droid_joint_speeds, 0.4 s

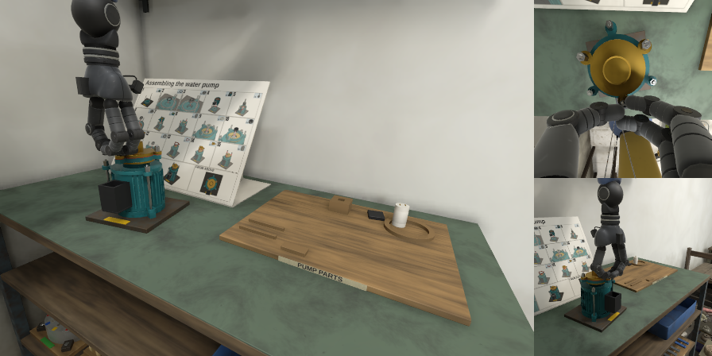R joints 97 23 -122 115 -61 -6 -74, 616 -58 162, -1 0 -100, -30 -96 0, 0, tips 0 -9 158, 15 12 161, -15 1 156. Torso joints 902. Base. Camera 141 -498 303, 93 20 -30, 22 -97 4

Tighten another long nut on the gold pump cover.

[0.02, 0.00, -0.02, 0.02, 0.02, 0.01, -0.25, 0.97, 0.000, -0.029, 0.007, 0.000, 0.030, 0.007, 0.000, 0.020, 0.003, 0.000, 0.000, 0.000, 0.000]
